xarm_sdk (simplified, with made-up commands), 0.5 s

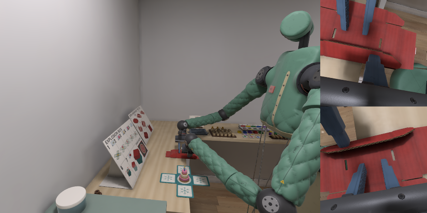R 656 -185 868, 0 58 -82, 100 1 0, 30. L 608 -120 876, 0 -57 -82, -100 0 0, 0. Base. Camera 697 942 1457, 11 -97 -20, -99 -12 0
right.set_servo_cartesian([655.7, -185.2, 868.1, 179.8, -35.2, 90.5])
right.set_gripper_position(234)
left.set_servo_cartesian([607.8, -119.7, 875.7, -179.8, -34.8, -90.1])
left.set_gripper_position(0)
base.move(0.0, 0.0, 0.0)

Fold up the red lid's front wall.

right.set_servo_cartesian([655.4, -184.3, 861.7, 179.8, -34.9, 90.2])
left.set_servo_cartesian([598.4, -95.8, 880.6, -179.9, -33.0, -90.1])
base.move(0.0, 0.1, 0.0)
